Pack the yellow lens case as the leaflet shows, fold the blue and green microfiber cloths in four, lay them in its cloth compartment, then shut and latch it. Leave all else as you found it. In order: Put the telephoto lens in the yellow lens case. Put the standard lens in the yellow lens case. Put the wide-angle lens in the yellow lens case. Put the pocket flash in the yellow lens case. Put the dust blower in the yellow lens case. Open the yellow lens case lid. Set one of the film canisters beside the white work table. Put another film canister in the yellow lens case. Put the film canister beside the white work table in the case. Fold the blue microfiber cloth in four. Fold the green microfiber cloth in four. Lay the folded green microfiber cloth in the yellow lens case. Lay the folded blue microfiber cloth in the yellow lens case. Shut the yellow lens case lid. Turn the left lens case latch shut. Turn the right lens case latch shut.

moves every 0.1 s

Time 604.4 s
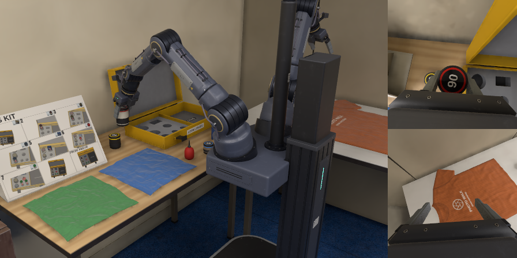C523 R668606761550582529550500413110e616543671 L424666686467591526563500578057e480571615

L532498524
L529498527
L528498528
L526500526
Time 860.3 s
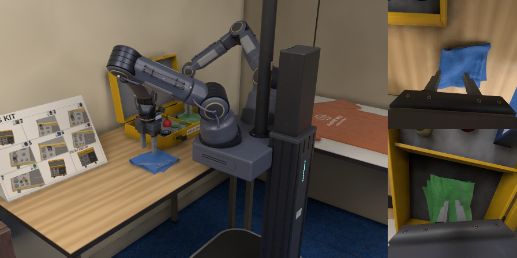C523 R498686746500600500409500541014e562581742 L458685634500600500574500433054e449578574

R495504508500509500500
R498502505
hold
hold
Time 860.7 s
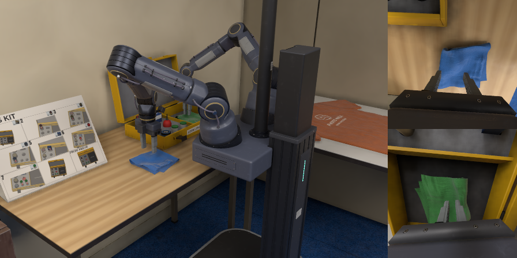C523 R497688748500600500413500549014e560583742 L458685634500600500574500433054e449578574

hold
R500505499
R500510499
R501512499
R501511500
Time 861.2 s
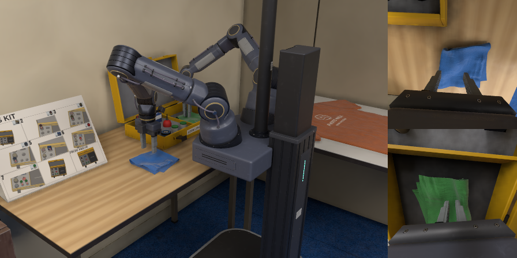C523 R497691748500600500413500548014e559585743 L458685634500600500574500433054e449578574

R501509500
R500506500
R499503501500502500500
R497501502500503500497
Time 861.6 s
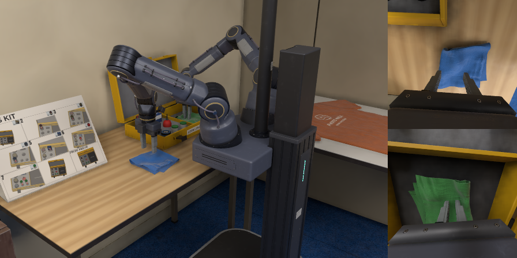C523 R497694749500600500413500549014e558587743 L458685634500600500574500433054e449578574

R494501503500504500496
R492501504500505500508
R490501505500506500500
R490501505500506500503
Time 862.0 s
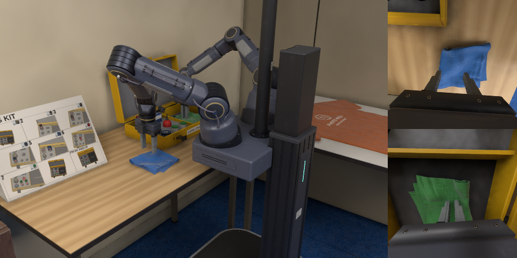C523 R493694751500600500417500555010e556588743 L458685634500600500574500433054e449578574

R490501505500506500500
R491501505500506500500
R493501504500505501500
R495501503500504501500
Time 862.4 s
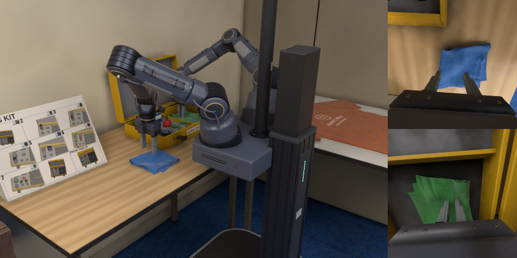C523 R489694753500600500421500562013e553590742 L458685634500600500574500433054e449578574

hold
hold
hold
R501494500 L500500501500501500500
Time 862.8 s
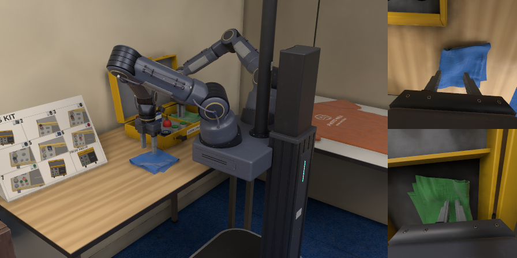C523 R489694753500600500422500563013e552590742 L458685634500600500574500433054e449578574

R501485500 L499500502500501500496
R502474499 L498501502500501500500
R506468497500500500507 L497501502500501500494
R515464496500503500500e519475497 L496502503
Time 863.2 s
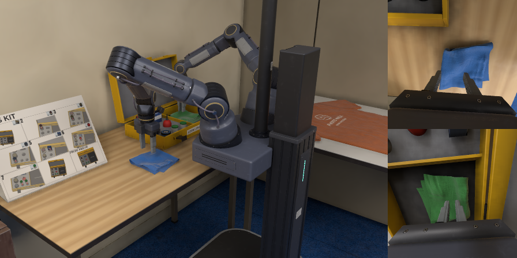C523 R490683753500600500423500563013e555584741 L457686636501600500573499432050e448579575

R526463495500506500514e527471496 L496502503499501500500
R534465495500507500500 L497502503499502500497
R537468495500508500514 L497502503500502499494
R537475496500510499500 L496501503500501499500
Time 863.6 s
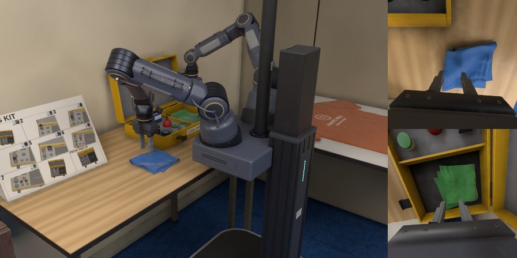C523 R504669751499600500430499572031e568571738 L455687637502600499572498431042e447580576

R534481497500513499500 L496502503499501500500
R529487498499515500500 L497502503499501500500
R526490500499517500505 L497502502500501500495
R524492500500518500500 L497502502500501499500
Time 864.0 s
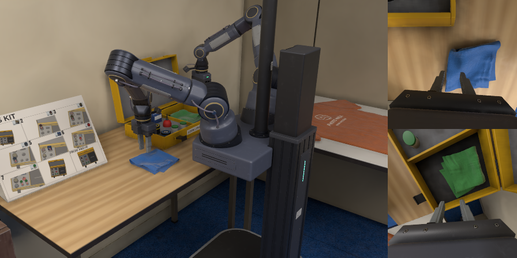C523 R516664750500600500448500586036e578562733 L454688638502600498571497429037e446582577

R525493500500518500503 L497502502
R525494500500517500500 L498502502499501500500
R526494501500518499500 L499502501499502500500
R526494500500518499500 L498503502
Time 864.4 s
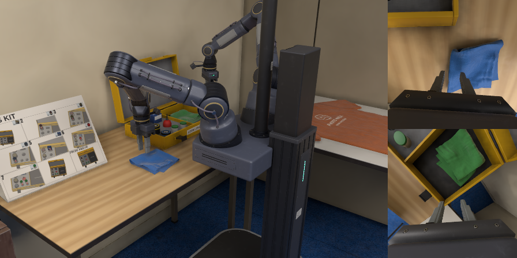C523 R526661750500600500473500596039e584556728 L452689639503600496569495428037e445584579

R526494500500517500505 L498504502500500500497
R526494500500517500500 L498505501
R526494501500517500500 L499505500
R526494501500518500500 L500505500
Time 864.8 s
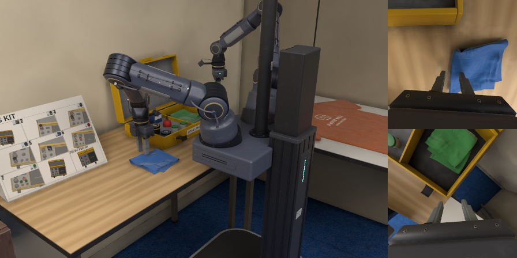C523 R537659751500600500498500600044e590551722 L452691640503600496570495428034e444585580

R527494501500518500505 L500506500
R526494500500517500500 L500506500
R526494500500517500500 L500505500
R526494500500518500500 L501504499
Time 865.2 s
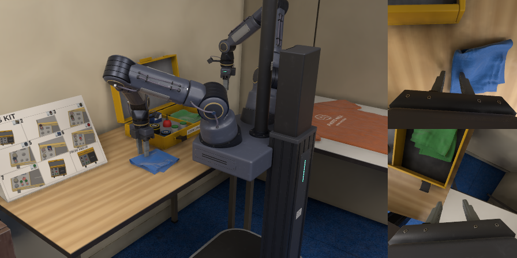C523 R548656751500600500523500597049e595547716 L451694640503600496570495428034e443587581

R526494501500518500505 L501503499
R526494500500517500500 L501504499
R526494500499518500500 L500506500e497508499
R526494500499518500500 L500507499
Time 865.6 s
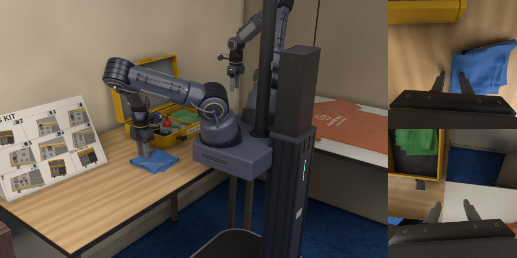C523 R559654751500600500548500588054e599544709 L451696640503600497569496428034e442589581

R525495500500517500504 L500505499
R521495500500513500500
R515496500500509500500
R507498500500505499500
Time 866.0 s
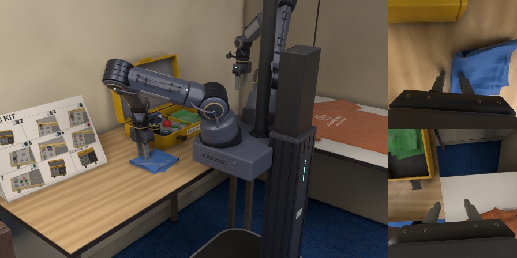C523 R566653751499600500563500578058e601542704 L451697640503600496570495428034e442590581

hold
R501500500500500500500
hold
hold
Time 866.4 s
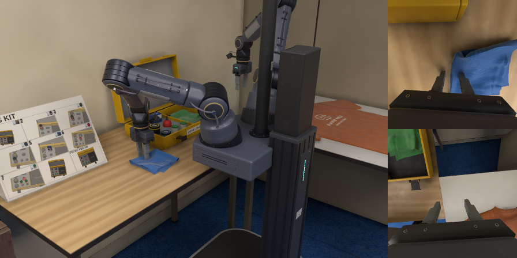C523 R566653751500600500563500578058e601542704 L451697640503600496570495428034e442590581

R500499499 L501501500501500500495
hold
hold
hold
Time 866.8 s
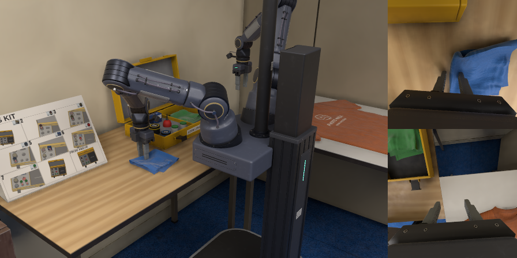C523 R566653751500600500563500578058e601542704 L452697640503600497570495428029e442590581

L500501499500500500496
L501501499
L501501498500500501496
L502501497
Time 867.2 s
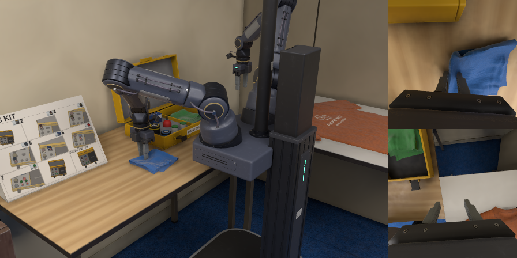C523 R566653751500600500563500578058e601542704 L452697640503600497570495428021e442590581

L502501497500500500495
L502501497
L502501498500500500495
L503501497
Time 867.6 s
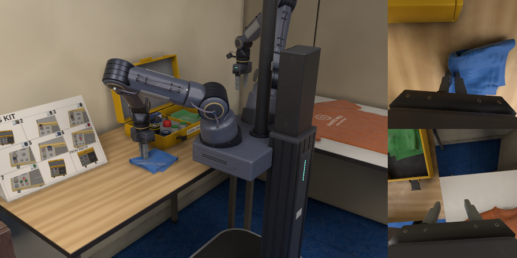C523 R566653751500600500563500578058e601542704 L452697639503600496570495428012e442590580

L503501497501500500497
L503501497
L502501497500501500495
L502501497
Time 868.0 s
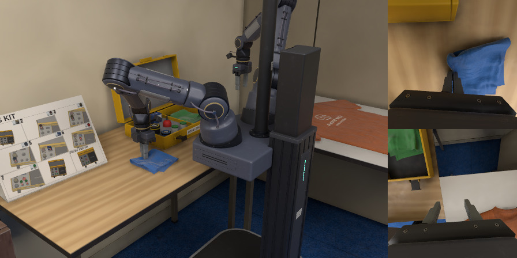C523 R566653751500600500563500578058e601542704 L453697638503600497569495428002e442589580

L503501497
hold
L502501498
hold
hold
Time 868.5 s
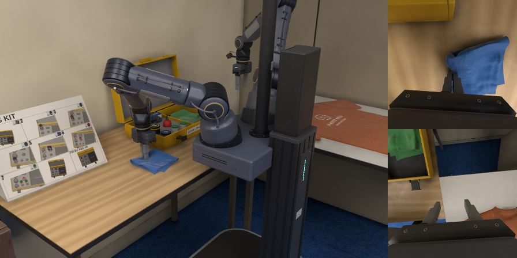C523 R566653751500600500563500578058e601542704 L454697638503600497569495428002e443589579

L502501499
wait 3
L501498499
L501495499500500500516
L501491499
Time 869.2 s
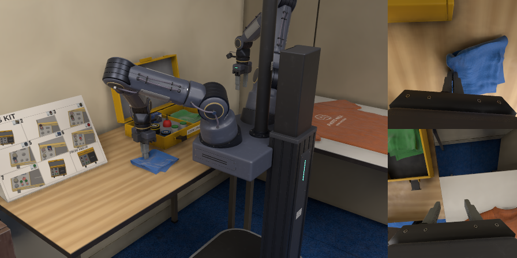C523 R566653751500600500563500578058e601542704 L454696637503600496569495428002e443588579

L501490500500500500536
L500491500
L500493501500500500540
L500496501500500500538
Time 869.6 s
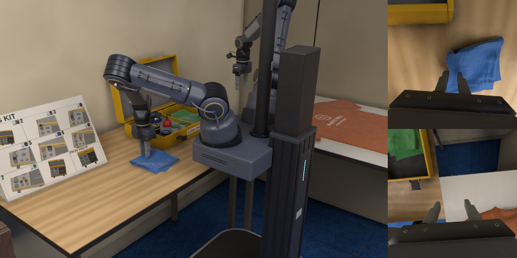C523 R566653751500600500563500578058e601542704 L454693638503600496569495428031e444586579

hold
hold
hold
L501502499
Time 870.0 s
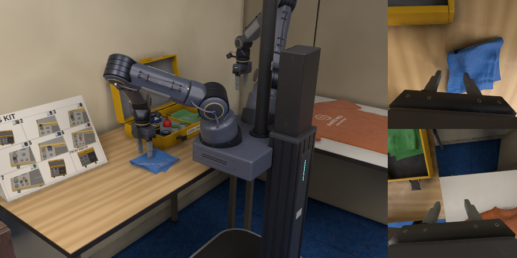C523 R566653751500600500563500578058e601542704 L454692638503600496569495428054e444586579

L501505499
L500508499
L500509500
L501509500
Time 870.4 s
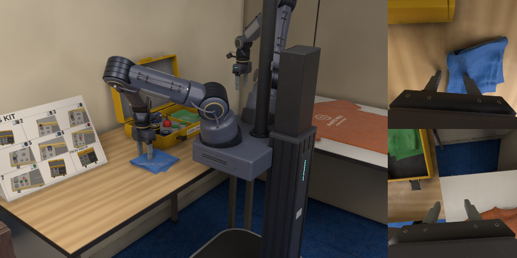C523 R566653751500600500563500578058e601542704 L454696638503600496569495428054e443588580

L501507499
L500504499
hold
hold
L500502499500500501493
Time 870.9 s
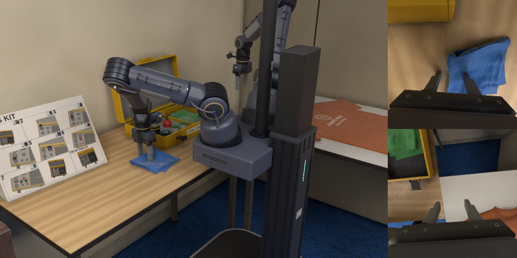C523 R566653751500600500563500578058e601542704 L454697638503600496569495428054e443589580

hold
hold
hold
hold
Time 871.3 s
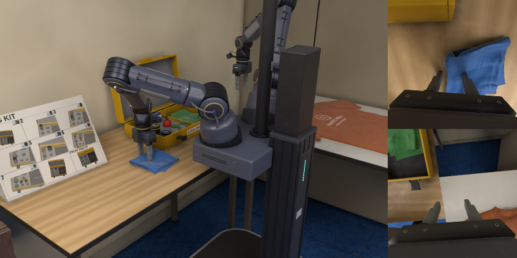C523 R566653751500600500563500578058e601542704 L454697638503600496569495428047e443589580

hold
L501502499501500500494
L502501498
L502501497501500500494
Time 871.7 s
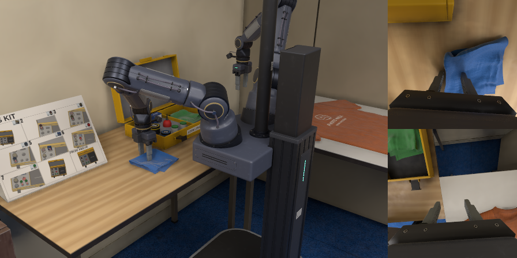C523 R566653751500600500563500578058e601542704 L454697638503600497569495428041e443589580

L503502496e499504495
L503502496500500501494
L503502496
L503502497500500500496
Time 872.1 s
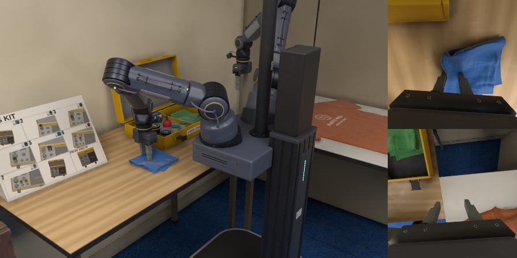C523 R566653751500600500563500578058e601542705 L455697637503600497569496428029e443589579

L503502496
L503502496500500500494
L503502496
L503502496500500500495
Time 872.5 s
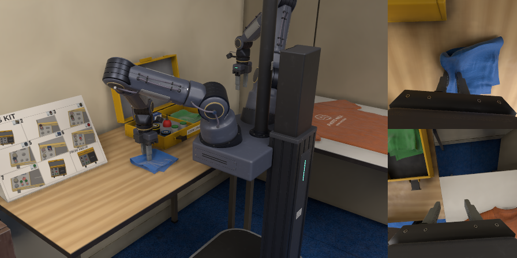C523 R566653751500600500563500578058e601542705 L456697636503600497569495428020e443589579

L503502496
L503502496500500500496
L504502496
L503502496500500500494
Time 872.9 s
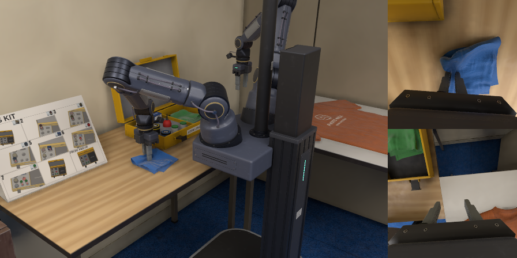C523 R566653751500600500563500578058e601542705 L457697635503600497569495428013e443588578

L503502496500500500494
L503502496500499500495
L503502496500499500495
L503502496500500500500
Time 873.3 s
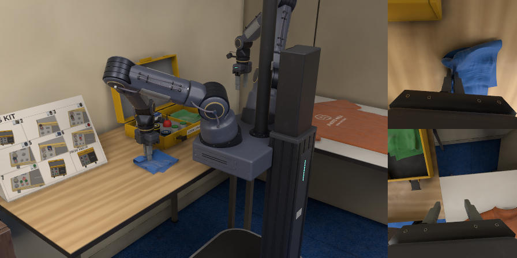C523 R566653751500600500563500578058e601542705 L457697634503600497570496428005e443588578

hold
hold
L501502498500500500490
hold
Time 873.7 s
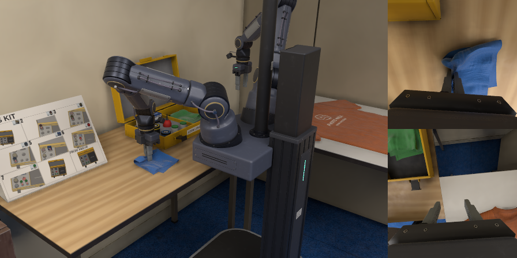C523 R566653751500600500563500578058e601542705 L458697634503600497569496428004e443587577

hold
hold
L502497498
L503491498
L503484498
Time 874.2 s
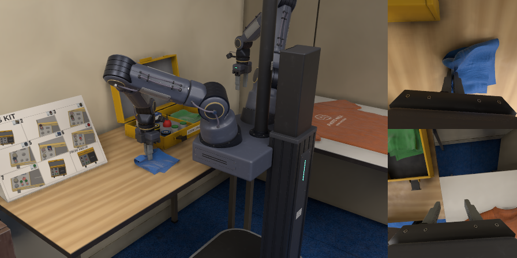C523 R566653751500600500563500578058e601542705 L458694634503600497569496428004e444586577

L503479499501500501500
L503477498
L504475498501500501500
L506472497501499501500e514479489
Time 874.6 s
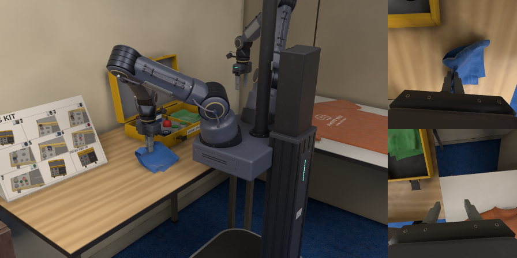C523 R566653751500600500563500578058e601542704 L459685633501600498569498428004e448578574

L507471497e515480488
L508470497501499501500
L508470499
L509470499501499500500
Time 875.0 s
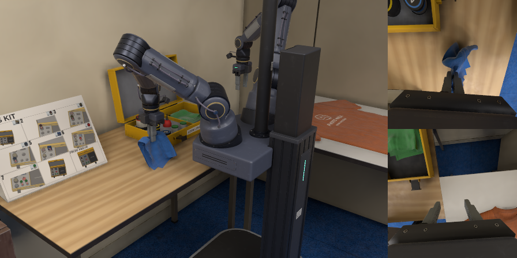C523 R566653751500600500563500578058e601542704 L463672632500600499570500429004e456568570

L509469500
L509468502500499500500
L509470504500499500500e517484496
L507475504e513488496
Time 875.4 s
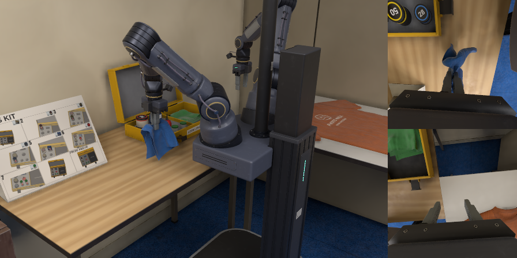C523 R566653751500600500563500578058e601542704 L466659634500600500571500430004e464559568

L505483502
L503491501
hold
hold
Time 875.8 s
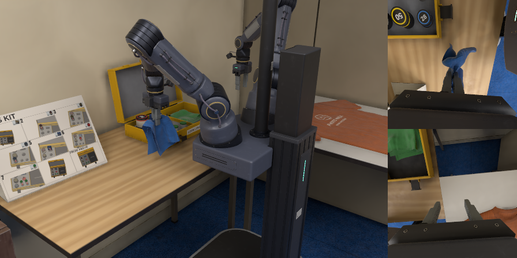C523 R566653751500600500563500578058e601542704 L467656634500600500572500430004e467557567

hold
hold
hold
hold
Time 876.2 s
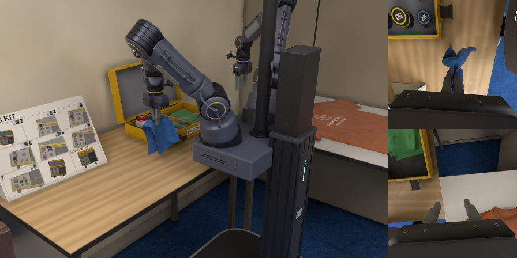C523 R566653751500600500563500578058e601542704 L467656634500600500572500430004e467557567

L500500499
hold
hold
hold
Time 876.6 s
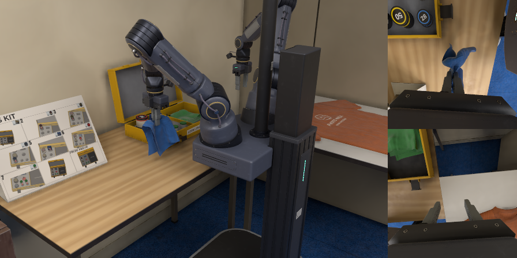C523 R566653751500600500563500578058e601542704 L467656634500600500572500430004e467557567

hold
hold
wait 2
L507496506
L514493514
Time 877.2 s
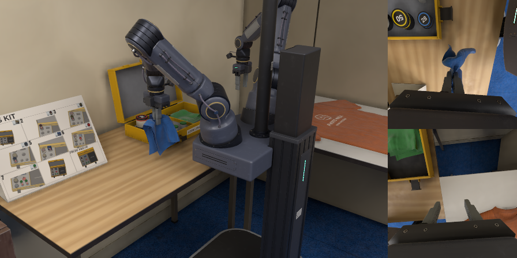C523 R566653751500600500563500578058e601542704 L468655636500600500572500430004e466557568

L522491522
L527489528
L530490531
L530493532e486506536
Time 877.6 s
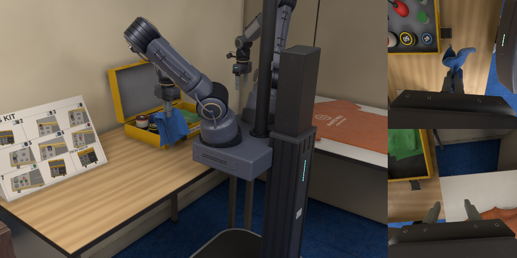C523 R566653751500600500563500578058e601542704 L480652647500600500572500430004e463557578

L531496534e486509541
L531498536e489509546
L531499536e494508548
L531500536e497508548
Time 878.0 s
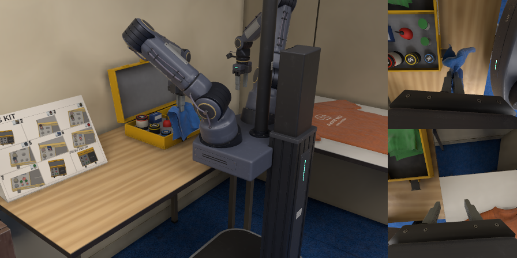C523 R566653751500600500563500578058e601542704 L493651663500600499572500430004e459560597

L531501536e501509548
L530501536e505509547
L530500536e509509546
L531500536e512510545
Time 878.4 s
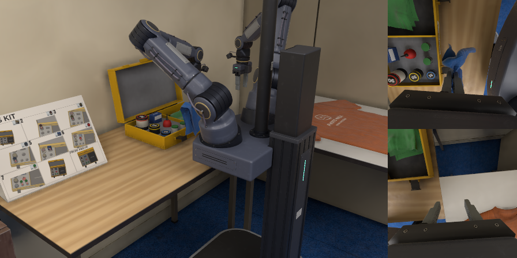C523 R566653751500600500563500578058e601542704 L506652678500600499572500430004e461564618

L531501535e515510544
L531501536e517510542
L530500536e520510540
L530500536e523512539
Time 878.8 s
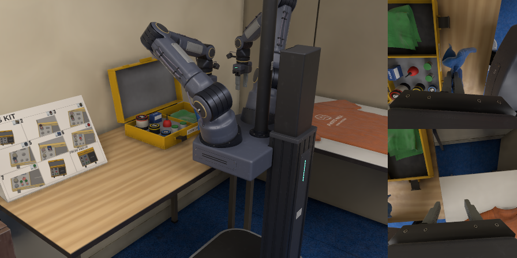C523 R566653752500600500563500578058e601542704 L519652694500600499572499430004e469569636

L530500535e524512535
L529501535e526513534
L525503536e526514532
L519506535e523516528
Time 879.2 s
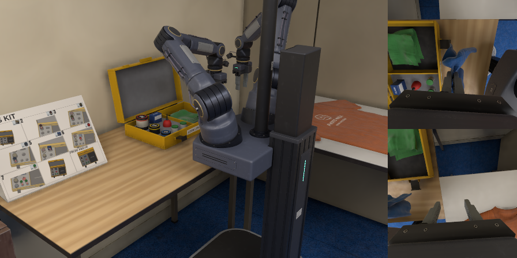C523 R566653752500600500563500578058e601542704 L530653709500600499572499430004e480574651

L506511529e515517521
L493514523e506516513
L484514517e499514507
L481514515e496515506
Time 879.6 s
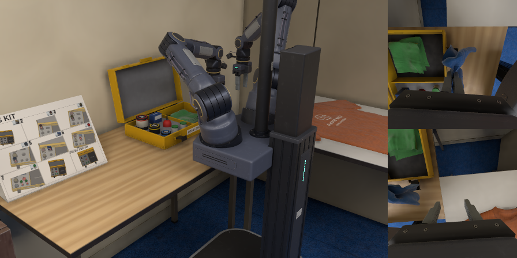C523 R566653751500600500563500578058e601542704 L527659719500600499572499430004e484581657

L480513515
L479512515
L479512515
L479511515
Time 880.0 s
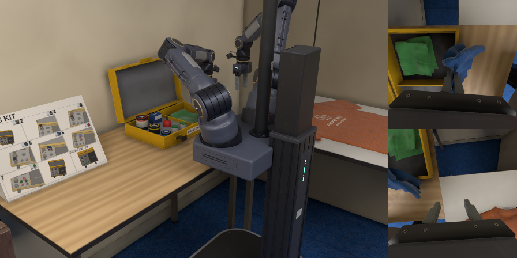C523 R566653752500600500563500578058e601542704 L519665726500600499572499430004e482587659

L480511515
L479513515
L481514514
L482515513
